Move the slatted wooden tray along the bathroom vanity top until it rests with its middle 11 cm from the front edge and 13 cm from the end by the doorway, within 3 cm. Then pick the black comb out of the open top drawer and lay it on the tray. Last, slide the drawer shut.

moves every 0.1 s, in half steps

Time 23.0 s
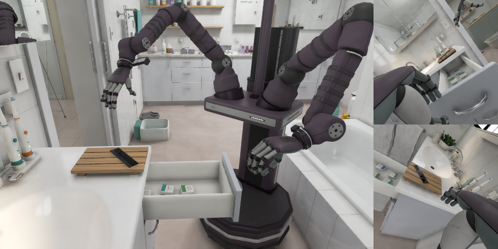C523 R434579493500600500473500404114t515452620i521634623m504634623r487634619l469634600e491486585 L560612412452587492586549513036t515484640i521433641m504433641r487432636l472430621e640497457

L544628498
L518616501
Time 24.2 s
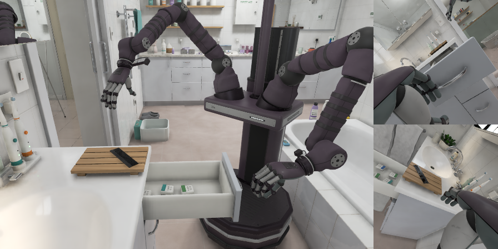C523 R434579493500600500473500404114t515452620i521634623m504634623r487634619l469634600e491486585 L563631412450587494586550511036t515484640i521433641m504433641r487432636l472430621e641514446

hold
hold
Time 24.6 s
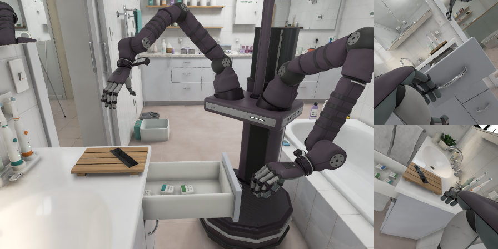C523 R434579493500600500473500404114t515452620i521634623m504634623r487634619l469634600e491486585 L563631412450587494586550511036t515484640i521433641m504433641r487432636l472430621e641514446

hold
L491498502t500510500i500490500m500490500r500490500l500490500
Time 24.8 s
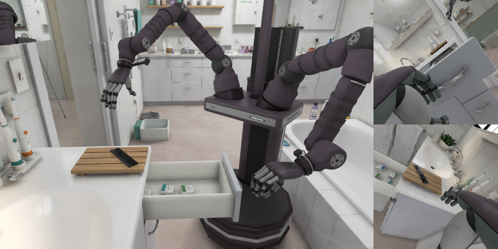C523 R434579493500600500473500404114t515452620i521634623m504634623r487634619l469634600e491486585 L563631412450587494586550511036t515484640i521433641m504432641r487432636l472429621e641514446

L478498502t500522500i500478500m500478500r500478500l500481500
L462498500t500532500i500468500m500468500r500468500l500468500
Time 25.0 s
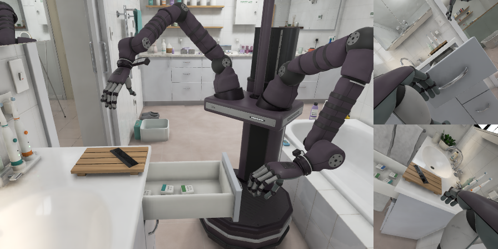C523 R434579493500600500473500404114t515452620i521634623m504634623r487634619l469634600e491486585 L561631412450587494586550511066t515498640i521418641m504417641r487417637l472415621e641514446

L446498500t500529498i500470500m500473501r500474500l500469497
L429498498t500518497i500479499m500479499r500480499
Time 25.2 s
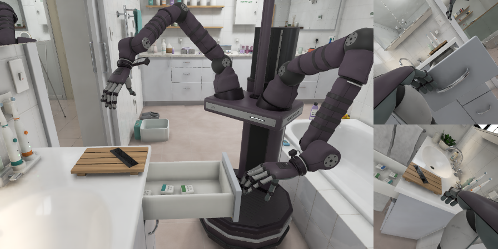C523 R434579493500600500473500404114t515452620i521634623m504634623r487634619l469634600e491486585 L557632412450587494586550511105t515518639i521397641m504399642r487398637l472392620e639515445

L415498496500502503500t500510497r500489499
L391498495498504504500i500494499m500491498
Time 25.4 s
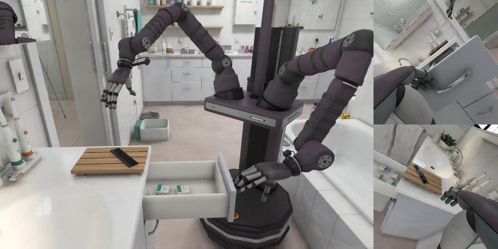C523 R434579493500600500474500404114t515452620i521634623m504634623r487634619l469634600e491486585 L551632411450586494586550511113t515524638i521395641m504395641r487391636l472389618e636516444

L375498495498504504500i500494499m500492499
L367498494498504504500i500494499m500493499
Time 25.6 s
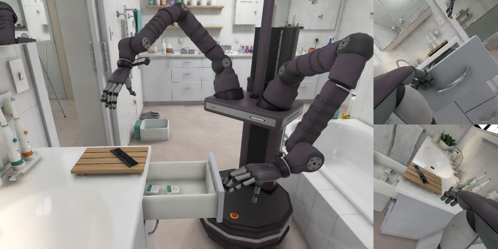C523 R434579493500600500473500404114t515452620i521634623m504634623r487634619l469634600e491486585 L542632410449586494585551510114t515525637i521393641m504393641r487390636l472389618e632518443

L363498495499504506500i500494499m500493499
L361498493499506506500i500494499
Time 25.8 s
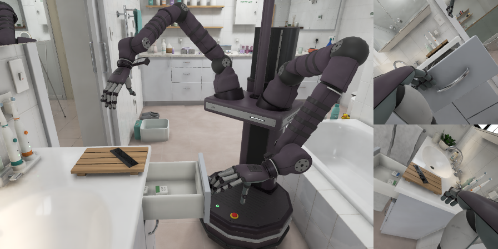C523 R433579493500600500473500404114t515452620i521634623m504634623r487634619l469634600e491486585 L532632410448585495585552509114t515525637i521392641m504391640r487390636l472389618e627521441

L360498495498506507500
L360496495
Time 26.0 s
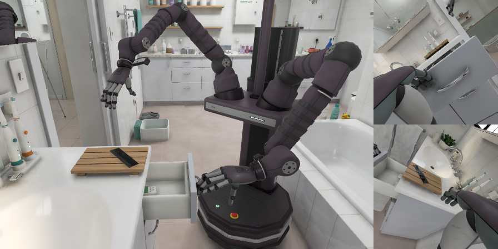C523 R434579493500600500473500404114t515452620i521634623m504634623r487634619l469634600e491486585 L521633409447585496584553508114t515525637i521391641m504390640r487390636l472389618e621525440

L360496495498504507500i501495499
L361496493499504506500
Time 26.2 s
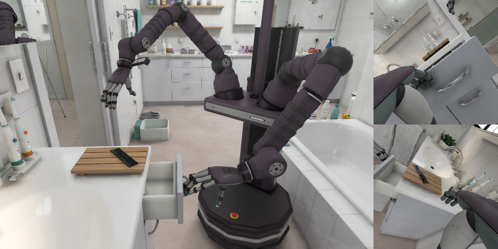C523 R434579493500600500473500404114t515452620i521634623m504634623r487634619l469634600e491486585 L511633408446584496584554507114t515525637i521391641m504390640r487390636l472389618e615528439

L363498495498506507500m499496500
L373496495i500495498m499497500
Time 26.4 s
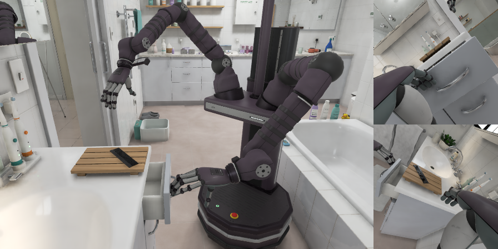C523 R434579493500600500473500404114t515452620i521634623m504634623r487634619l469634600e491486585 L501633408445583497583555506114t515525637i521391641m504389640r487390636l472389618e609532439

L385496497497504505500
L411496497498502504500m500498500
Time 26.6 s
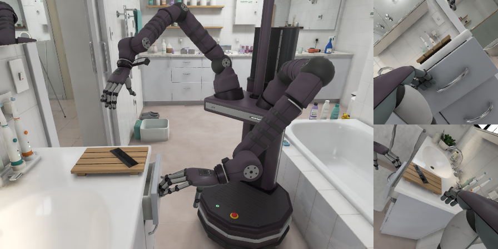C523 R433579493500600500473500404114t515452620i521634623m504634623r487634619l469634600e491486585 L492633407444583497583556504114t515525637i521389640m503389640r487390636l472389618e603536439

L432496498
L450496499
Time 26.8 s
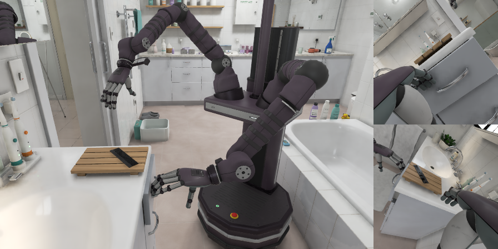C523 R433579493500600500473500404114t515452620i521634623m504634623r487634619l469634600e491486585 L487633407443582497582557504114t515525637i521389640m504389640r487390636l472389618e600538439

L462496500i500498499m500499500
L469496499i500498500
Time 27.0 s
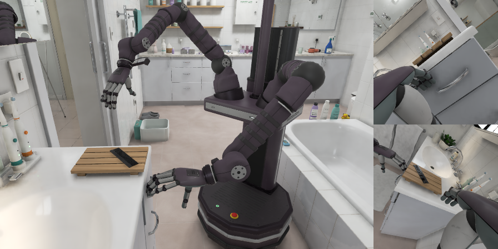C523 R433579493500600500473500404114t515452620i521634623m504634623r487634619l469634600e491486585 L484632407443582497582557504114t515525637i521387639m504388640r487390636l472389618e597539440

L476498499m500502500
L484500500i500502501
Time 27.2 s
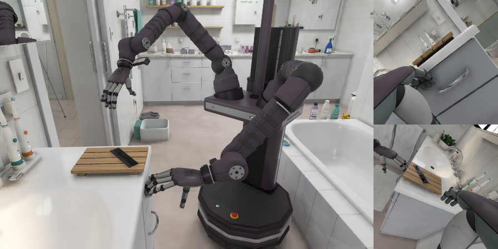C523 R434579493500600500473500404114t515452620i521634623m504634623r487634619l469634600e491486585 L483632407442582497582558504114t515525637i521391641m504390641r487390636l472389618e596540440

Lm500501500
hold
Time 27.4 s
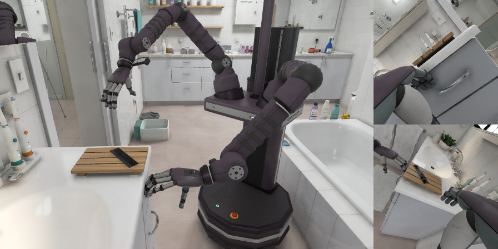C523 R434579493500600500474500404114t515452620i521634623m504634623r487634619l469634600e491486585 L482632407442581497581558504114t515525637i521393641m504393640r487390636l472389618e596541440

hold
Lm500497500
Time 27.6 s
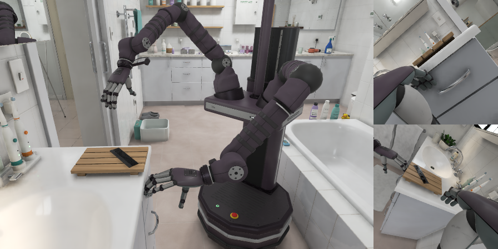C523 R434579493500600500474500404114t515452620i521634623m504634623r487634619l469634600e491486585 L482632407441581497581559504114t515525637i521394641m504393640r487390636l472389618e596541440

Li500495499m500496500
L495502504i499494499
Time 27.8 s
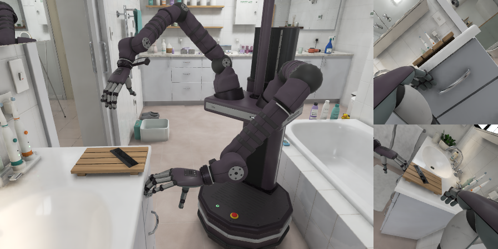C523 R434579493500600500474500404114t515452620i521634623m504634623r487634619l469634600e491486585 L482632407441581497581559504114t515525637i522394641m504393640r487390636l472389618e596541440

L504500505i499493499m500495500
L517498505
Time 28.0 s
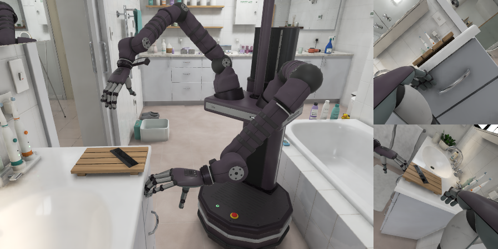C523 R434579493500600500473500404114t515452620i521634623m504634623r487634619l469634600e491486585 L482632407442581497581559504114t515525637i521392641m504392641r487390636l472389618e596541440

L541492506i499493498m500495500
L568486505i500494498
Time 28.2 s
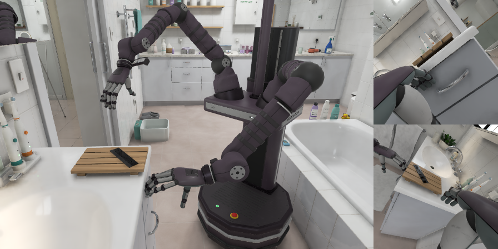C523 R433579493500600500473500404114t515452620i521634623m504634623r487634619l469634600e491486585 L484632407442582497581558504114t515525637i520387640m504388641r487390636l472389618e597540440

L599482505i500499499m500501500
L616480504i501503501m500502500
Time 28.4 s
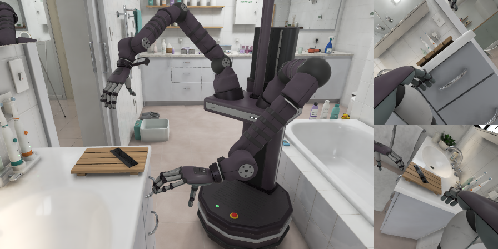C523 R433579493500600500473500404114t515452620i521634623m504634623r487634619l469634600e491486585 L492631407443582497582557504114t515525637i520387639m504388641r487390636l472389618e601536439

R503498500 L617480506500502500500i501504501m500503500
R501498502 L609480505
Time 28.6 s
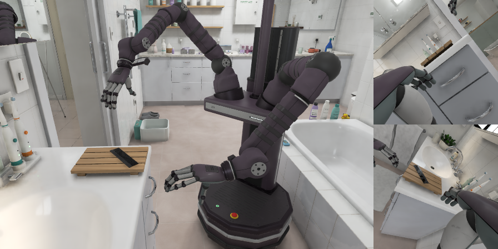C523 R434579493500600500474500404114t515452620i521634623m504634623r487634619l469634600e491486585 L499629408443582497582557504114t515525637i521389640m504390641r487390636l472389618e607532439

L586486505m500501500
L562490504
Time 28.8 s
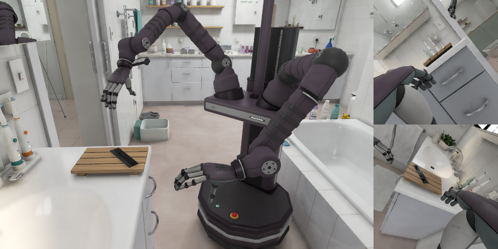C523 R434579493500600500473500404114t515452620i521634623m504634623r487634619l469634600e491486585 L508628408442582497582558503114t515525637i521390640m504391641r487390636l472389618e612529439

L535494505
L518496503
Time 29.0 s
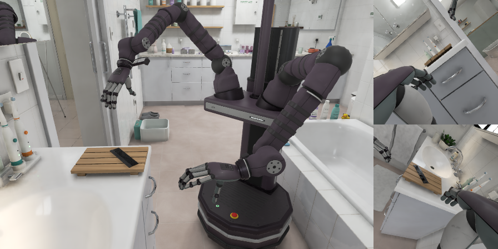C523 R433579493500600500473500404114t515452620i521634623m504634623r487634619l469634600e491486585 L510628408442582497582558503114t515525637i521390640m504391641r487390636l472389618e615527439

hold
hold
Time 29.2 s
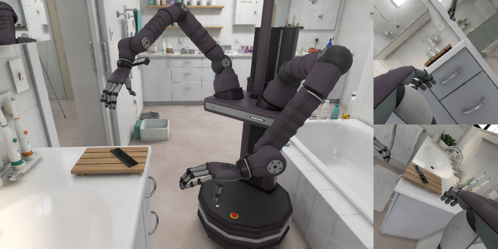C523 R433579493500600500473500404114t515452620i521634623m504634623r487634619l469634600e491486585 L511628408443582497582557503114t515525637i521390640m504391641r487390636l472389618e615527439

hold
hold
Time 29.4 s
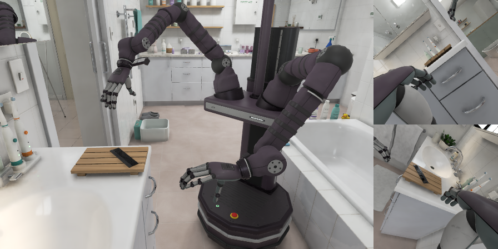C523 R433579493500600500473500404114t515452620i521634623m504634623r487634619l469634600e491486585 L511628408443582497582557503114t515525637i521390640m504391641r487390636l472389618e615527439

hold
hold
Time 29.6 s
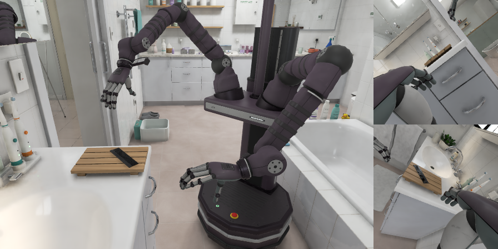C523 R433579493500600500473500404114t515452620i521634623m504634623r487634619l469634600e491486585 L511628408443582497582557503114t515525637i521390640m504391641r487390636l472389618e615527439

hold
hold
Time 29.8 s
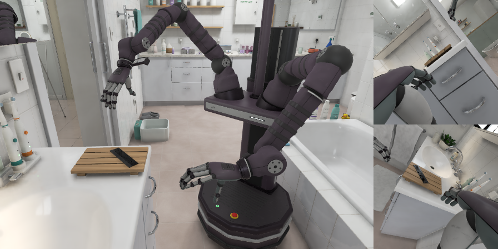C523 R433579493500600500473500404114t515452620i521634623m504634623r487634619l469634600e491486585 L511628408443582497582557503114t515525637i521390640m504391641r487390636l472389618e615527439

hold
hold
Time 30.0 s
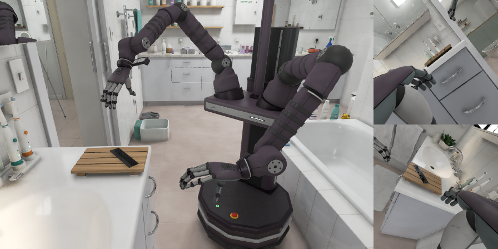C523 R433579493500600500473500404114t515452620i521634623m504634623r487634619l469634600e491486585 L511628408443582497582557503114t515525637i521390640m504391641r487390636l472389618e615527439

hold
hold
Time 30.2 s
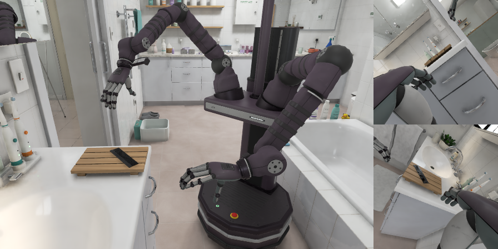C523 R433579493500600500473500404114t515452620i521634623m504634623r487634619l469634600e491486585 L511628408443582497582557503114t515525637i521390640m504391641r487390636l472389618e615527439

hold
hold
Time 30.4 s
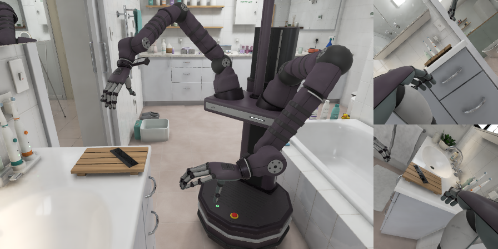C523 R433579493500600500473500404114t515452620i521634623m504634623r487634619l469634600e491486585 L511628408443582497582557503114t515525637i521390640m504391641r487390636l472389618e615527439

hold
hold
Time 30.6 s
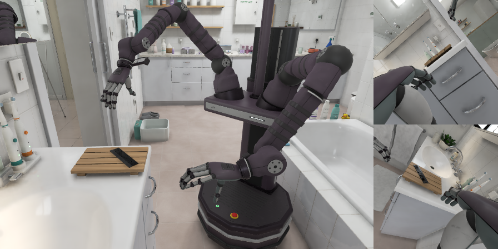C523 R433579493500600500473500404114t515452620i521634623m504634623r487634619l469634600e491486585 L511628408443582497582557503114t515525637i521390640m504391641r487390636l472389618e615527439

done
